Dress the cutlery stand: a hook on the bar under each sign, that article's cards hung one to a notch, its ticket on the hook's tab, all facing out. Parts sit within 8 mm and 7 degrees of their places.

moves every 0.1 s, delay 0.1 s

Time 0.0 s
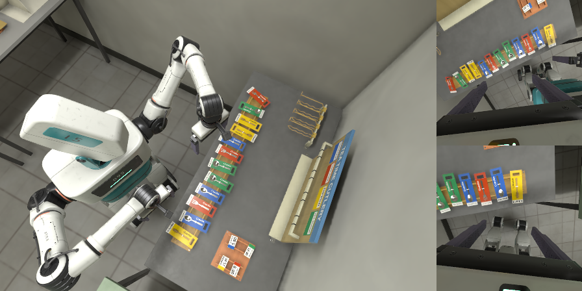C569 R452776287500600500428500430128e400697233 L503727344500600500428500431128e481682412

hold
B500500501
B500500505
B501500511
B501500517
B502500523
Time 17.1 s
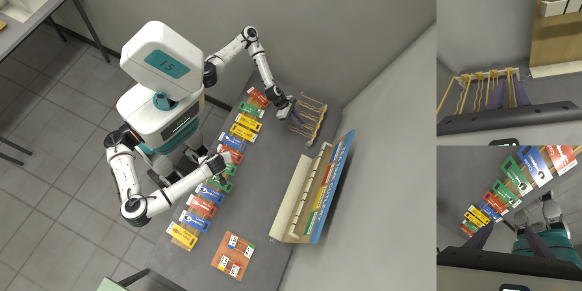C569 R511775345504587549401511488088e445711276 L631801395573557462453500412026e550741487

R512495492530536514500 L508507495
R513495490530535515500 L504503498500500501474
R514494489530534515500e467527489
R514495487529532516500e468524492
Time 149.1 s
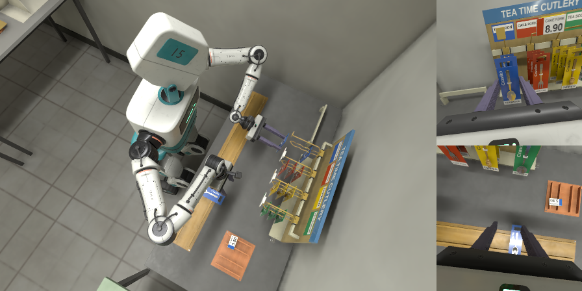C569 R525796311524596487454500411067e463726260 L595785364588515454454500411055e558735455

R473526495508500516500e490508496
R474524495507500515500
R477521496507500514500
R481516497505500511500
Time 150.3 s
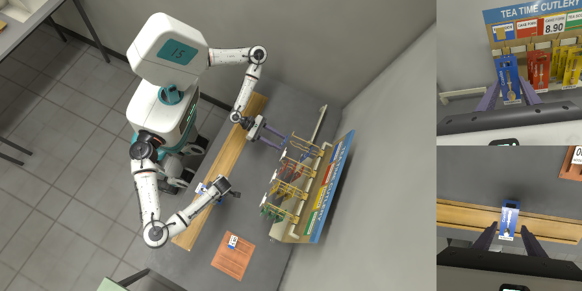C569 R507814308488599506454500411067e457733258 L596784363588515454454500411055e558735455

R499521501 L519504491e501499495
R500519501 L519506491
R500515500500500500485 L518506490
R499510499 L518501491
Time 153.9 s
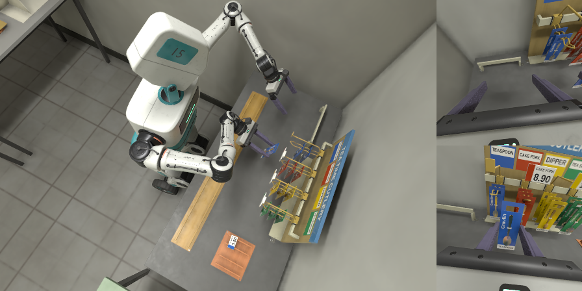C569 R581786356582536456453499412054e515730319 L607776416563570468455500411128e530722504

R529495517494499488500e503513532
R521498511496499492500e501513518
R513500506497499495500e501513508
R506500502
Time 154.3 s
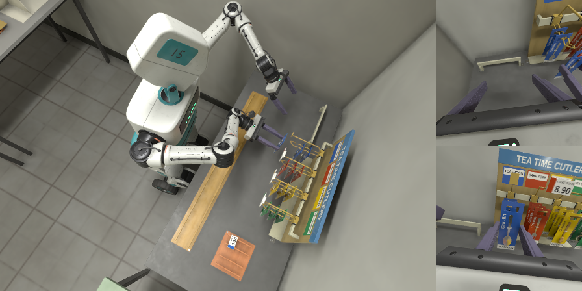C569 R593784364587516454453500411054e517735332 L607776416563571468455500411128e530723504

R502500499500500499500
hold
hold
hold
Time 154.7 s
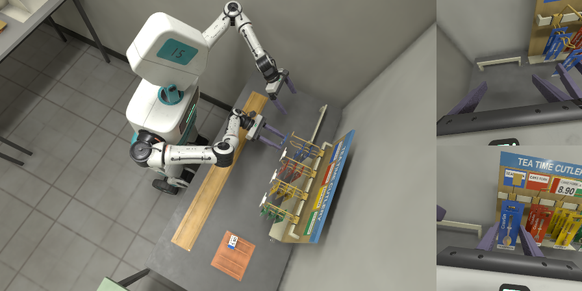C569 R595784364588513454454500411054e517737333 L607776416563571468455500411128e530722504

R507501496500500501500e500506495
R514502492501500502500e500509490
R518504490e500508493
R519505490e500505497
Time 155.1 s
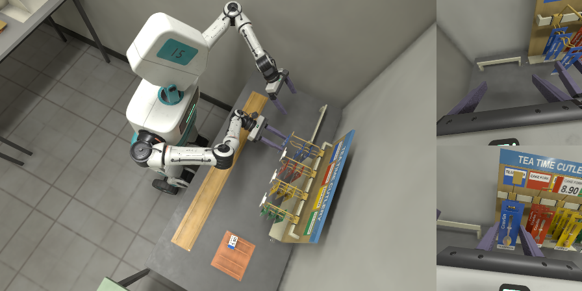C569 R598785362587515454453500412054e517739331 L607776416563571468455500411128e530723504

R519506491e499509495
R517506492500500500519e499516495
R510506495
R503505498
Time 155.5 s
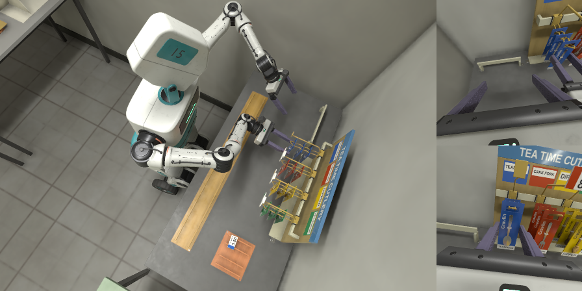C569 R606787358587516454453500412054e516744329 L607776416563571468455500411128e530723504

hold
hold
hold
R499500500500500501500
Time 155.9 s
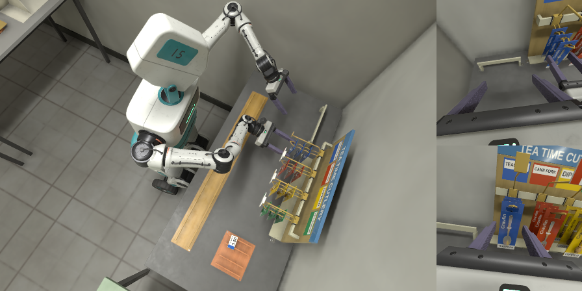C569 R607789358587515454453500412073e516745329 L607776416563570468455500411128e530723504

R495500502501500503500
R489500504502500505500
R478501504505500510500
R468502501508500515500
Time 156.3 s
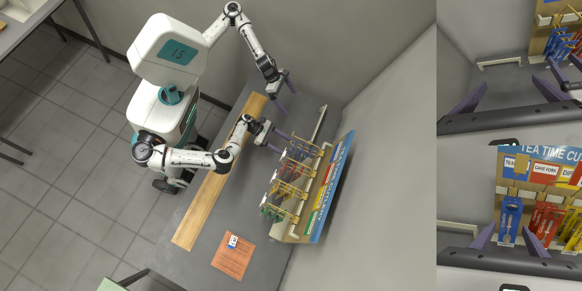C569 R604788359587520454453499411073e516744328 L607776416563570468455500411128e530723504

R460504493510500519500e497485469
R455506485510501521500
R453507478511500522500
R453508474511500523500
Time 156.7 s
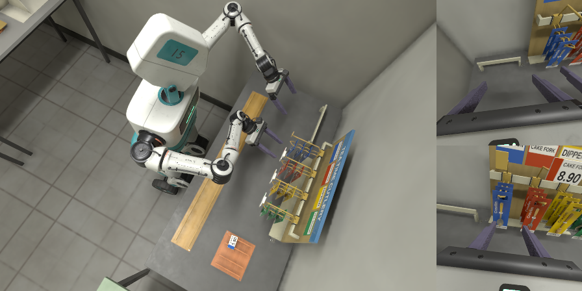C569 R588790356578548459454500411073e514739314 L607776416563571468455500411128e530723504

R455508469511501523500e481495451
R457509467511500523500e476496451
R459511465510495523500e469499447
R460511464509488524500e461501446
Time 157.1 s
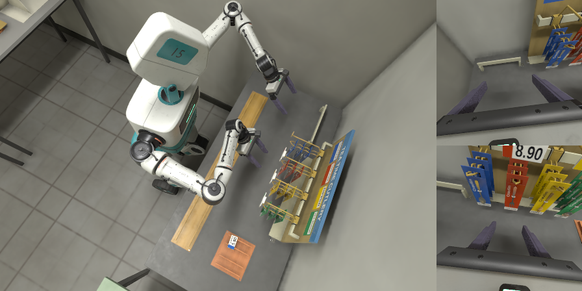C569 R568793344557577471455500411073e505737293 L607776416563570468455500411128e530722504

R461509464508477525500e454500448
R461508464506467525500
R461508464502461525500
R462507463498457525500
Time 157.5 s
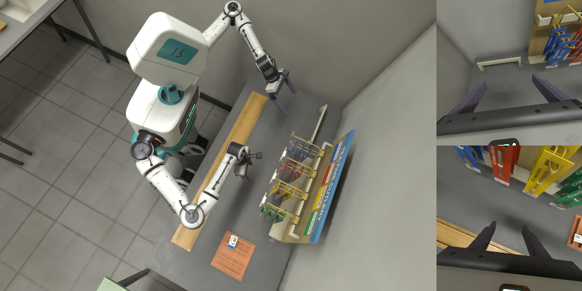C569 R551797328531595495487499401073e486737271 L607776416563570468455500411128e530722505

R461506461494455524500
R461505458490454523500
R462505455487454519500
R465505454487454514500
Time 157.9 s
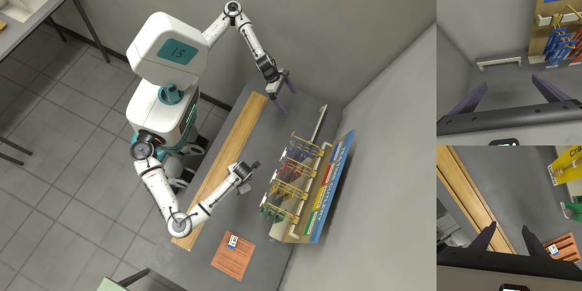C569 R533800312497600497551499414073e478736266 L607776416563570468455500411128e530722504

R470505454489454508500e476495488
R476505455493453504500e462495483
R486506455496453502500
R498508455498454501500
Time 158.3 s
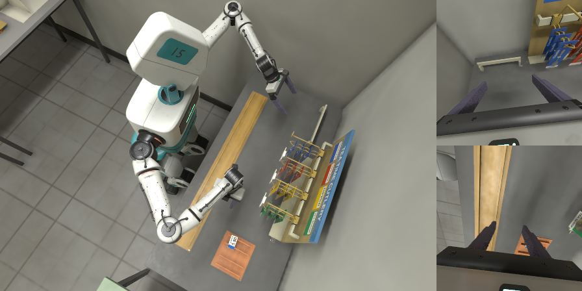C569 R520802292493597477595499468073e466735260 L607776416563571468455500411128e530722504

R511510455500454500500
R520510455500453500500
R523510456499454500500
R523510457499455500500
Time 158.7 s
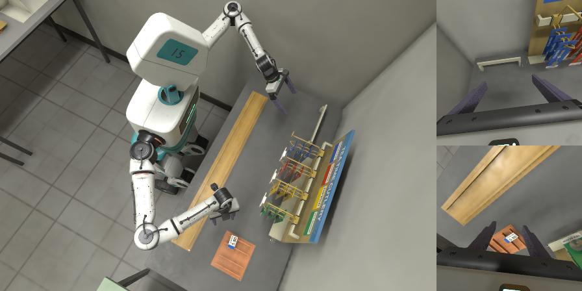C569 R523806272509597476593500537073e448737256 L607776416563570468455500411128e530723505

R522509460500458499500
R519508465500463499500e494500499
R514506475500472499500e499499499
R510503484500482499500
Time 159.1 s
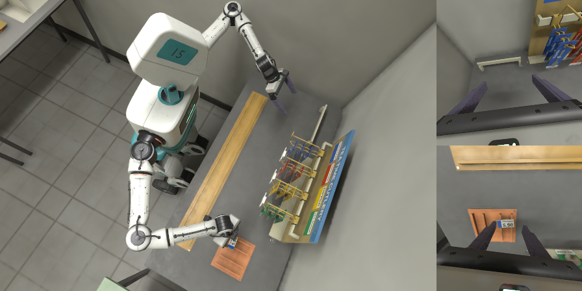C569 R531810255521597486554500584073e442738256 L607776416563570468455500411128e530722504

R505501493499491500500
R502500498
hold
hold
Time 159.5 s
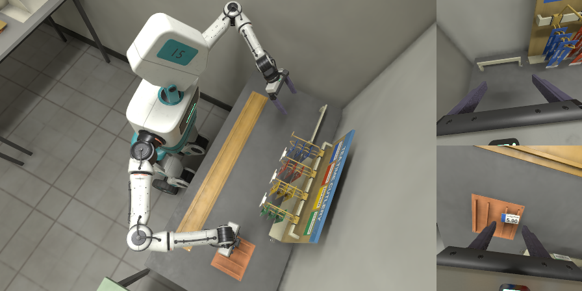C569 R534811250523597490539501592073e443738256 L607776416563570468455500411128e530723504

R500508500500498499500
R501516499501497499500
R500520499501497500500
R501521500500498500500
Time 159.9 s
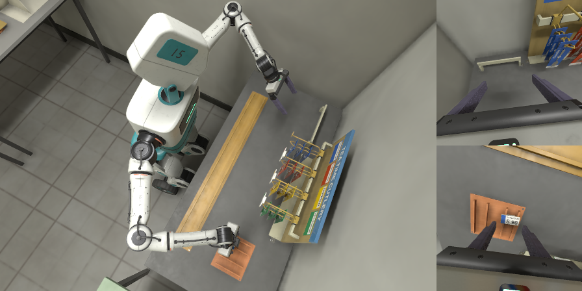C569 R534815250524597490536500593073e443739256 L607776416563570468455500411128e530723504

R501519500
R500516500500500500484
R500509500
R499505500
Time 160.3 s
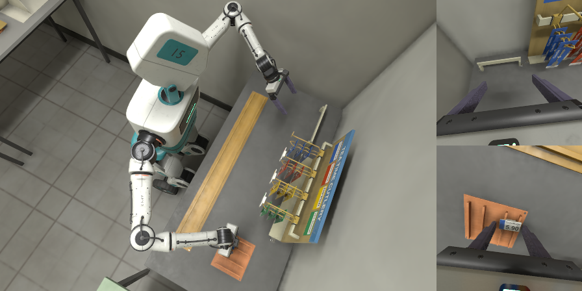C569 R534823250524597491535500594073e444741256 L607776416563571468455500411128e530723504

hold
hold
hold
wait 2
R500499499
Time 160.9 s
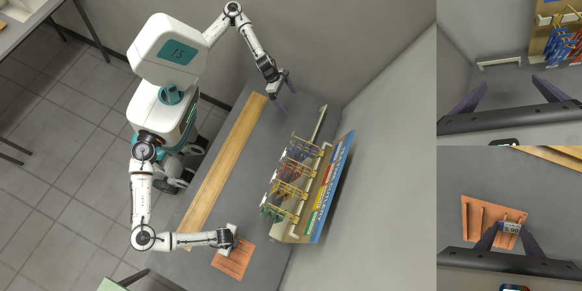C569 R534824250525597491535500594060e444741256 L607776416563571468455500411128e530723504

R500496499
R499491499500502500500
R498483504500509500500
R496475510500517500500
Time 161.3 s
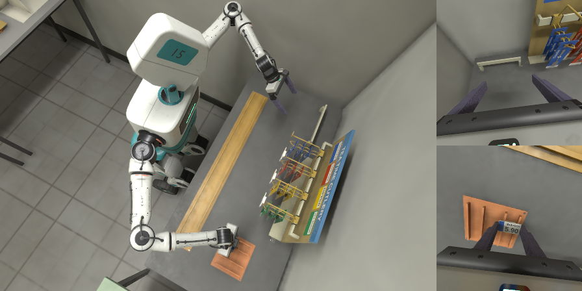C569 R534821250524597491538499593060e444741256 L607776416563571468455500411128e530723504

R493468520500528500500
R490463528500538501500e510488500
R488461533500545501500e518487502
R487461536500548501500e527487504
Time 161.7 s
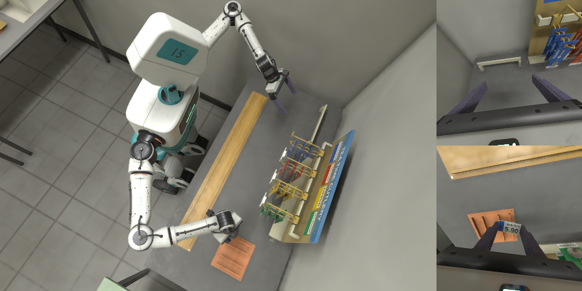C569 R530807260518597481576499565060e444737256 L607776416563570468455500411128e530722504

R486462538500549501500e532486506
R486461539500549501500e534484508
R485460540501549501500e533482510
R487461541502549501500e531473513
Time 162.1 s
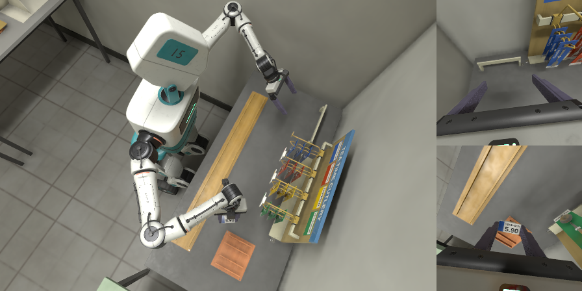C569 R524790276500596474600499497060e457731258 L607776416563571468455500411128e530723504

R494465543504549500500e528469515
R503470545507549497500e523476514
R515476547510549492500e515485510
R526481548512548486500e510491507
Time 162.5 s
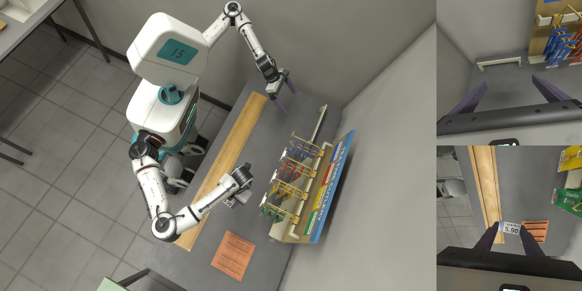C569 R524775295489598486572498430060e468720263 L607776416563571468455500411128e530722504

R534484548512548480500e505492505
R538486546509548477500
R539486542505546475500
R538485539501543475500
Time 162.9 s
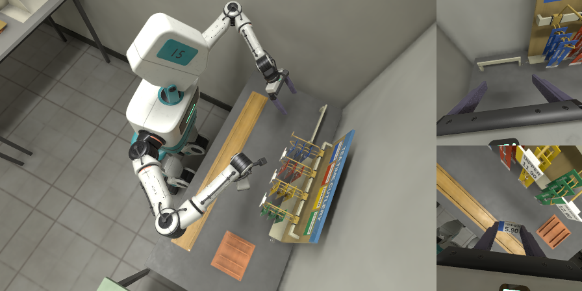C569 R539768315516599499507498400060e472716266 L607776416563571468455500411128e530723504

R538484538497536475500
R538483539494528475500e536471541
R538482540492518475500e535472548
R538481540491509475500
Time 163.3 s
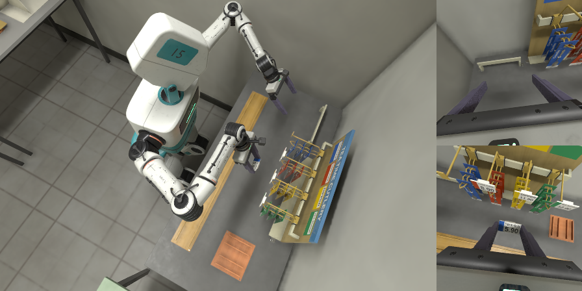C569 R556761332546586477458499409060e485705279 L607776416563571468455500411128e530722504

R538481540490503475500
R538480541489501476500
R538480541488500476500e523492558
R539481540488499477500e519496559
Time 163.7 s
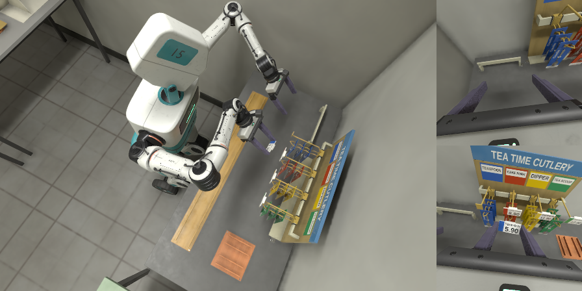C569 R573752350571559462453500412060e499698303 L607776416563571468455500411128e530723504

R537483534489499479500e515502554
R534486528491500481500e511507546
R526490519493500485500
R517494511496499491500
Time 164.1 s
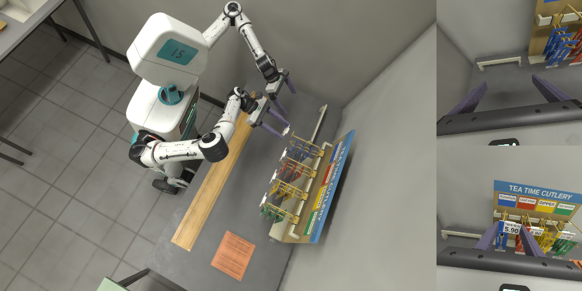C569 R588746364584529455453500412060e506699327 L607776416563571468455500411128e530723504

R509497504498499495500
hold
hold
hold
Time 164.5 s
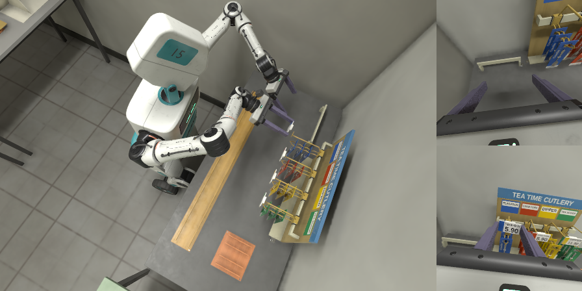C569 R592745366586522455454500411060e508701332 L607776416563570468455500411128e530723504

hold
R501501500499498500500
R501502500498497500500
R501503499498496499500
R502503499498496499500
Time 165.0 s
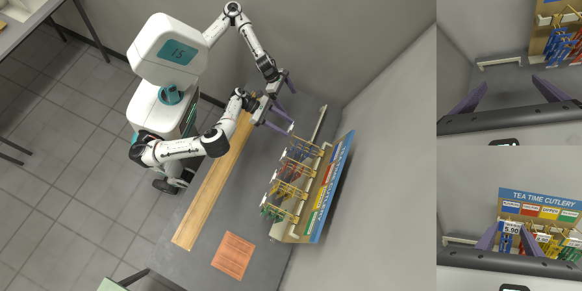C569 R592745366587521457456499410060e508701331 L607776416563571468455500411128e530723504

R506506497499497499500
R511509495
R511508494500500500500
R509505496
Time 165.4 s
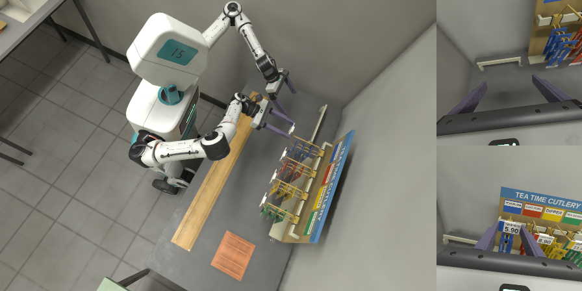C569 R594748364590519460460498409060e508702329 L607776416563570468455500411128e530723504

R506504497
R503503499
R501504499
R500506500e500500503
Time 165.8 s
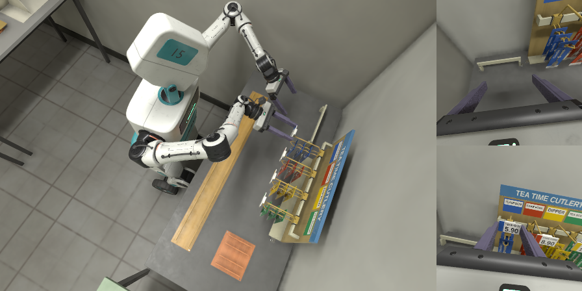C569 R597750363589520460459498409060e509704328 L607776416563571468455500411128e530723504

R500508500
R500508500
R500507499
R500506500
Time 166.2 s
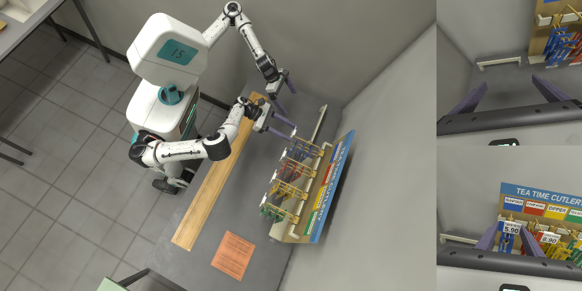C569 R597753363590519460460498409060e509705329 L607776416563570468455500411128e530723504

R500504500
R501502500
hold
hold
